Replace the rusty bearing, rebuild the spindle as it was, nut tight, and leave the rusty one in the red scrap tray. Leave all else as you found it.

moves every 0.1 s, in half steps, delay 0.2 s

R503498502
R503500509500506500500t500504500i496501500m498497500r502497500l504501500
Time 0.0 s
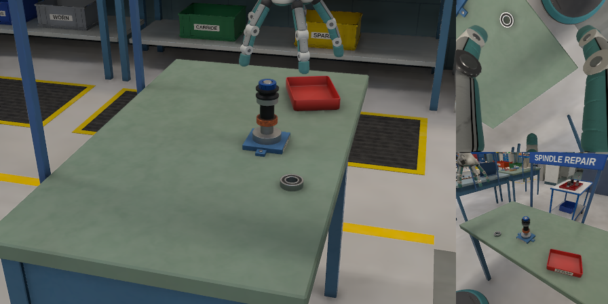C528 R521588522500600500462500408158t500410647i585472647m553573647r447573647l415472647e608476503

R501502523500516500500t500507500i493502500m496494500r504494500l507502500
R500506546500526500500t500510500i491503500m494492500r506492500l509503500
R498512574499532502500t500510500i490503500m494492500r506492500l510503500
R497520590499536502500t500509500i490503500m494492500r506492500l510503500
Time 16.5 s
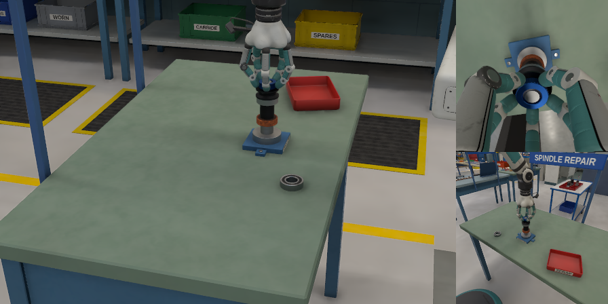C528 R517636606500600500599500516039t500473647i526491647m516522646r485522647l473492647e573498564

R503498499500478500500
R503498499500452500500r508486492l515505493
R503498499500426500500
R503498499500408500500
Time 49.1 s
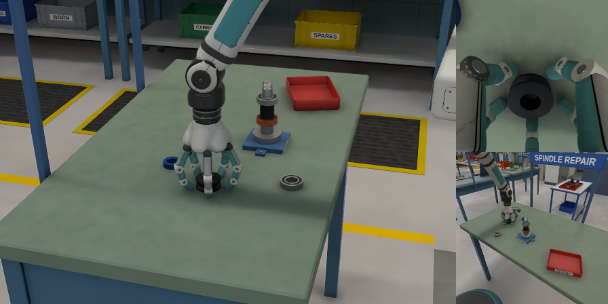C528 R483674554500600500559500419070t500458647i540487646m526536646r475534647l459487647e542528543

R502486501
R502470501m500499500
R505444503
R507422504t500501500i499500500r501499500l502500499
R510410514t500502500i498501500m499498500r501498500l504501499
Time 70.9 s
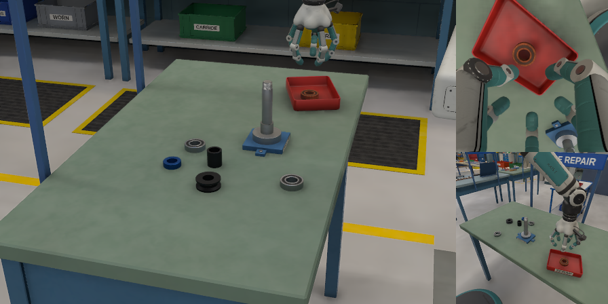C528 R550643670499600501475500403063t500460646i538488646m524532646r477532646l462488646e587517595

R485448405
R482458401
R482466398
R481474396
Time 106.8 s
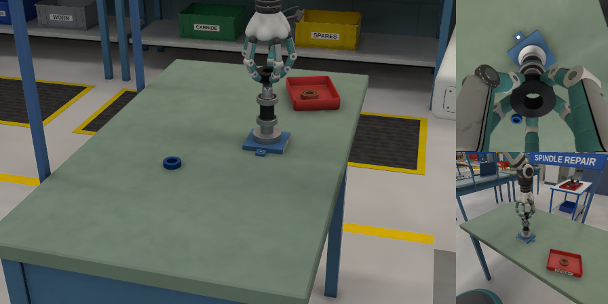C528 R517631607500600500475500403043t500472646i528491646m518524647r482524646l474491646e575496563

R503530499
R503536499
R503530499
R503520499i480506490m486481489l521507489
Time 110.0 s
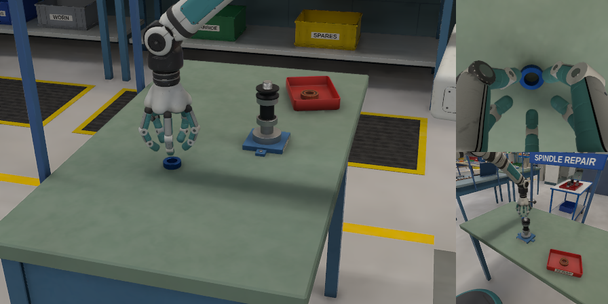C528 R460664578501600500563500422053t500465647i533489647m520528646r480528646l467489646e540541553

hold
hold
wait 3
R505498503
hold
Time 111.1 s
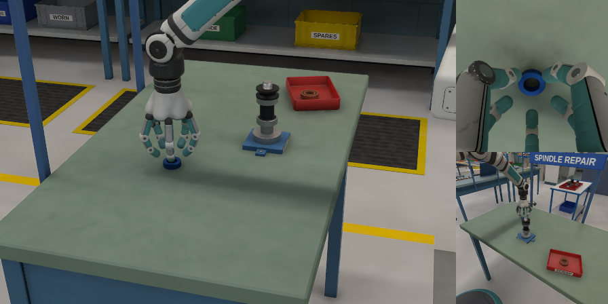C528 R460666579500600500563500422053t500465647i533489647m520528646r480528646l467489646e540544553

R502520501
R503528499
R503526499t500502500i499501500m499499500r501499500l501500500
R503520499t500505500i496502500m497496500r503496500l504501500
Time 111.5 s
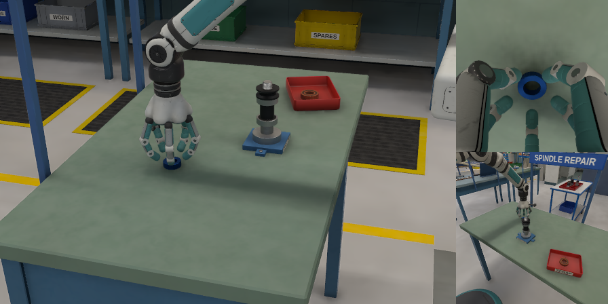C528 R460670579500600500563500422053t500465647i533489647m520528646r480528646l467489646e539546554

R502512501r505494500l507503500
Rt500505500i495501500m497496500r503496500l509503500
Rt500505500i495501500m497496500r503496500l504501500
Rt500505500i495501500m497496500r502497500l504501500
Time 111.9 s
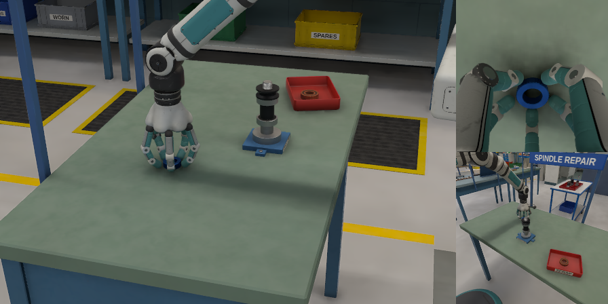C528 R460674579500600500563500422046t500469647i530490647m518526647r482525646l470490646e539550554

Rt500501499i498501499m499498499r501499499
R504496501t500506497i491503496m494492496r506492496l510503496
R503484499t500512494i483506491m489485491r511485491l517506491
R502468501t500516492i480507489m487482488r513482489l521507488
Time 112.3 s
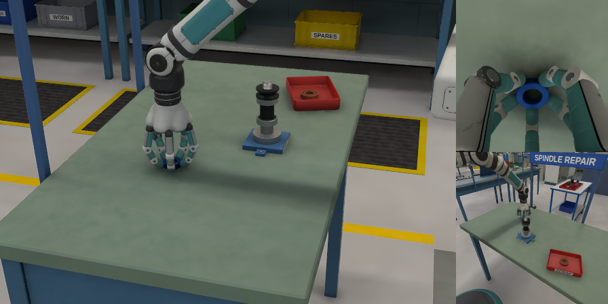C528 R460674579500600500563500422039t500472647i526491647m516523647r484522646l475492647e539550554

R503448502t500512494i484505491m489485491r510486491l517506491
R508430503t500510495i486504493m491488493r509488493l514505493
R517412507t500512495i484505493m490486492r510487492l516505492
R527402514t500513494i482506491m488484490r512485490l518506490
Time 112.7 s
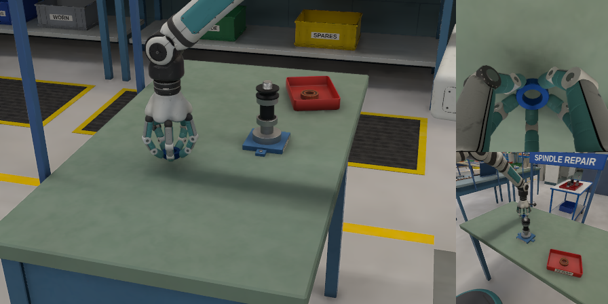C528 R460666579500600500563500422036t500474646i525492645m516521646r485520646l476492646e539545553

R540402520t500514493i481506490m488483489r512484489l519506489
R551412525
R564422531r512485490
R575432536
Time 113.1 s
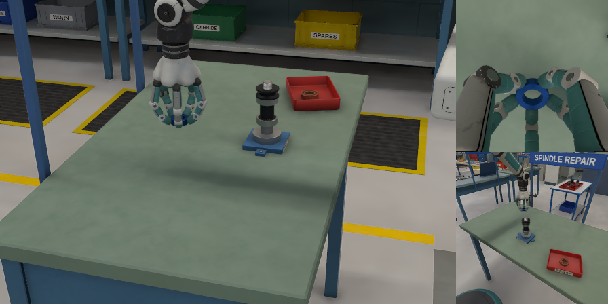C528 R467645582499600500563501422036t500474646i525492646m516521646r485520645l477492645e545526554

R582446539
R587458542
R591468545
R593476544
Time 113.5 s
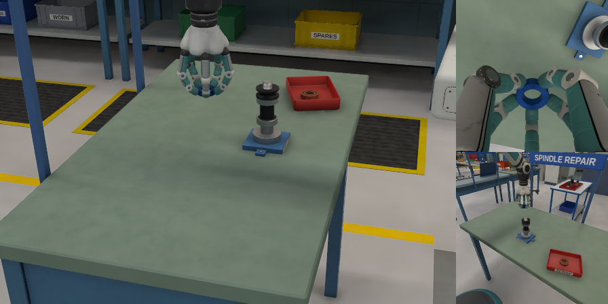C528 R483632590499600500563501422036t500474646i525492646m516521646r485520645l477492645e557509556

R595488545
R593496544
R582504539
R565508532
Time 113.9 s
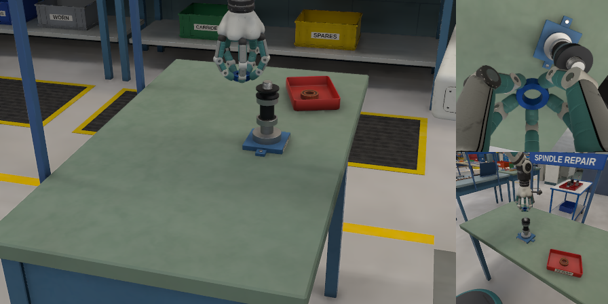C528 R504628600499600500563500422036t500474646i525492646m516521646r485520645l477492645e568499559

R546510521m487484490r512485490
R528508512
hold
R504498501
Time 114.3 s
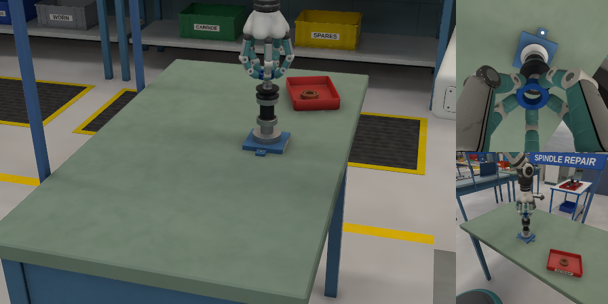C528 R516630606499600500563500422036t500474646i525492646m516521646r485520645l477492645e574496562

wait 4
R501498498
hold
Ri480505490r513486490l519506490
hold
hold
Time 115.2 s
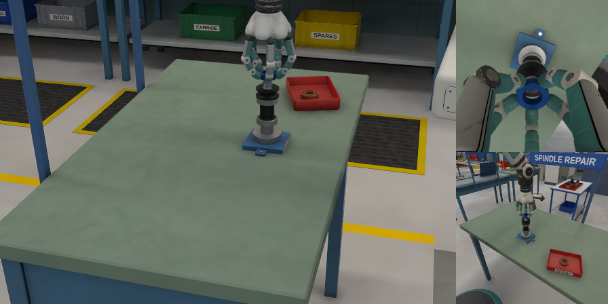C528 R517631606500600500563500422036t500474646i525492646m516521646r485520645l477492645e575496563

R501506498
R501512498
R501516498
R503516499
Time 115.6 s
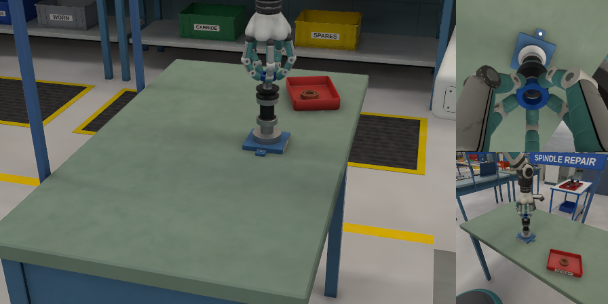C528 R517632606500600500563500422036t500474646i525491646m516521646r486520645l477492645e574496563

R503512499
R503508499
hold
hold
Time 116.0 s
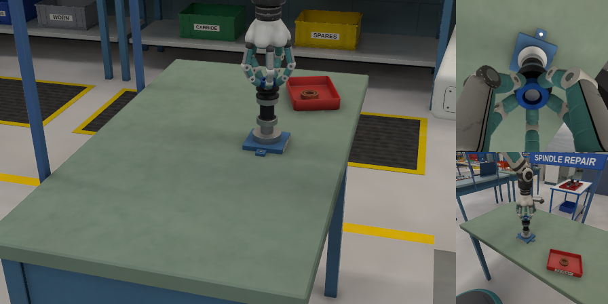C528 R517635606500600500563500422036t500474646i525491646m516521646r486520645l477492645e573498564

R503502499500524500500
R503502499500552500500i481506490m486485489l519505490
R503502499500576500500
R503502499500594500500
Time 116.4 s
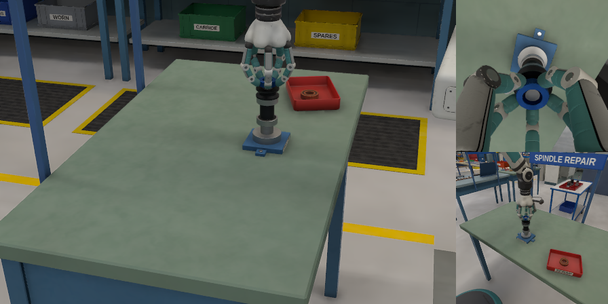C528 R517635606500600500557500418036t500474646i525491646m516521646r486521645l476493645e573498564

R503502499500600500500
R504502498500602500500
R504502498500604500500
R504502498498604499500
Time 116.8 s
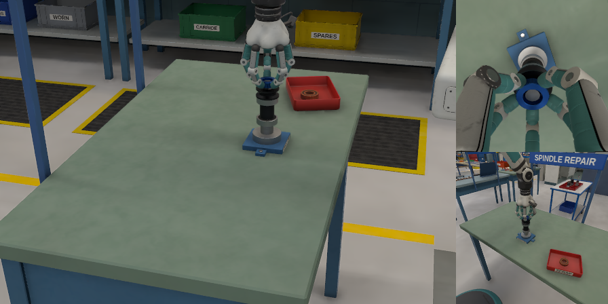C528 R517635606500600501485501401036t500474646i525491645m516521645r486521645l477492645e573498564

R504502498497604501500
R504502498500604500500
R504502498500604500500i481507490r511485491l520504490
R502502497500602500500
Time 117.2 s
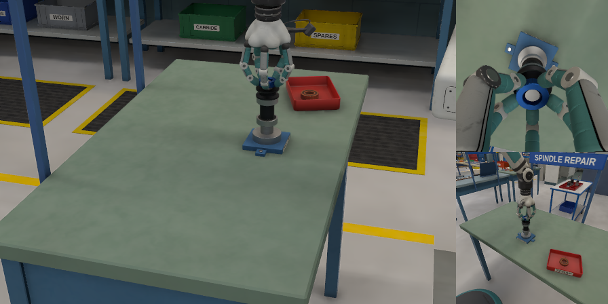C528 R517635606500600500419500441036t500474646i525491645m516521645r486521645l476492645e573498564

R502502497500602500500
R502502497499604502500
R502502497499604502500
R502502497498604499500
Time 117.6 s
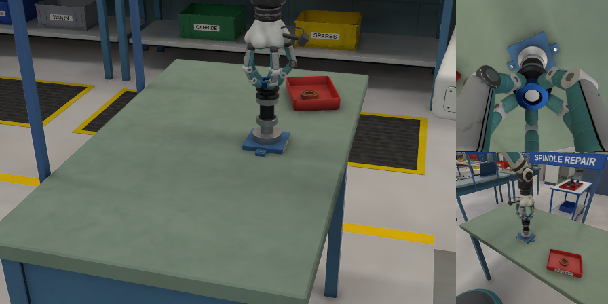C528 R517635606500600501400500505036t500474646i525492645m515521645r485520645l476492646e573498564

R501502498498604499500
R501502498499604502500i481505490m487485490r513486490l520505489
R502502497501604503500
R501502498500602500500
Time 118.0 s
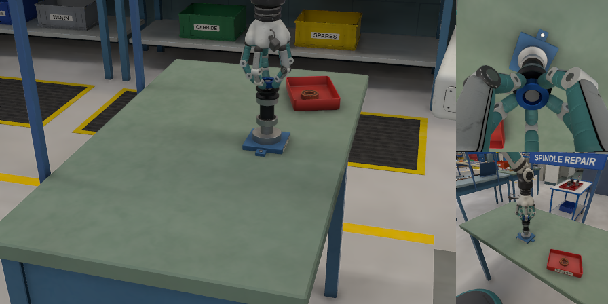C528 R517635606501600500433501574036t500474646i525492645m515521645r485520645l476492646e572498564

R501502498500602500500
R501500498500604500500
R501500498500604500500
R501502498499604502500
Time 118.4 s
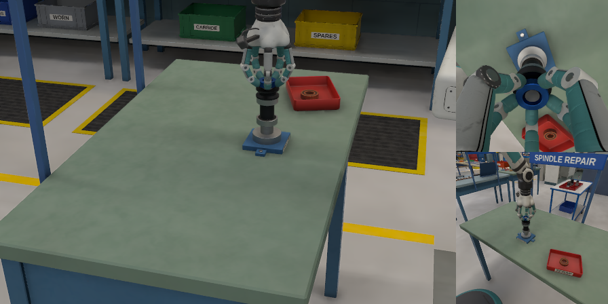C528 R517635606500600500515500599036t500474645i525492645m515522645r485520645l476492645e573498564

R501500498501602503500
R501502498500600500500t500510495i486504493m490488493r510489493l515504492
R501502498500584500500t500504499i495501498m496496498r504496498l505501498
R501500498500560500500t500499500i500500501m499500500r499500500l500500501
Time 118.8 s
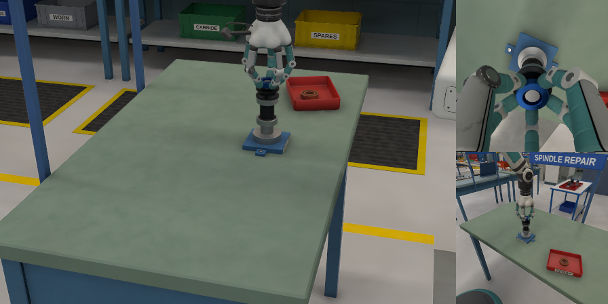C528 R517635606500600500580500560036t500474645i525492645m515522645r485520645l477492645e573498564

R503502499500530500500i501500500m500501500l500499500
R503502499500504500500t500499500r499500500l499499500
R503500499500476500500i501500499m500500499
R503500499500450500500t500497500i502499500m501502500r499502500l498499500
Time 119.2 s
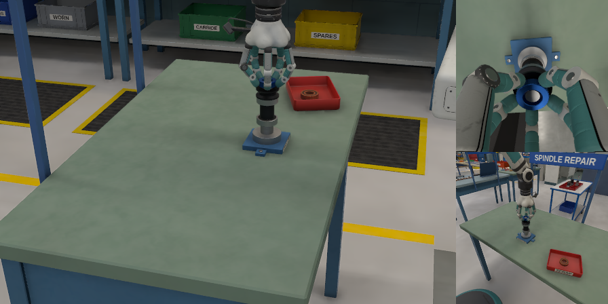C528 R517636606500600500596500526039t500472646i526491646m516523646r484522646l475492646e573498564

R503500499500424500500t500496500i503498500m502502500r499503500l497499500
R503498499500406500500t500497500
R503496499500400500500i502499500r499503500l497499500
R502498501500398500500t500499500i502500500m501501500r498502500l497499500
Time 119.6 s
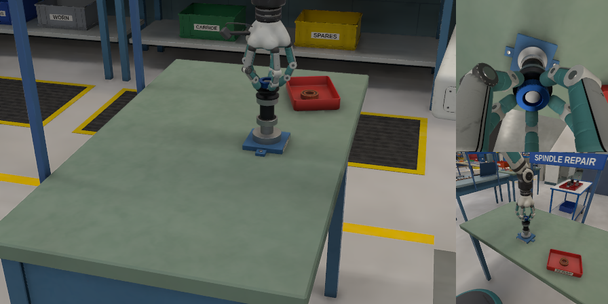C528 R517636606500600500575500566044t500469646i529490646m517525646r483524646l473491646e572498564

R500498500500398500500t500498501i502500501r498502501
R501498498500400500500m501501501l498500501
R503498499499400502500
R504498501499398502500
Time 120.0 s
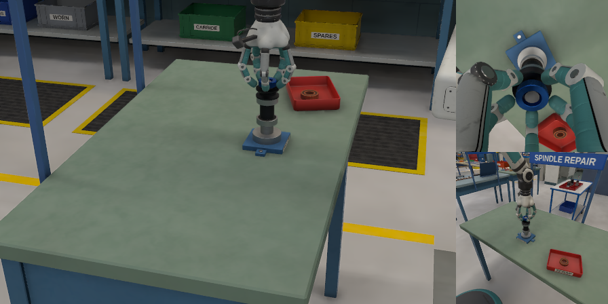C528 R517636606500600500507500600049t500468646i531490646m518526646r481526646l470490646e572498564

R502498501500398500500l499500500
R502498501500398500500
R503498499500398500500
R503498499500400500500
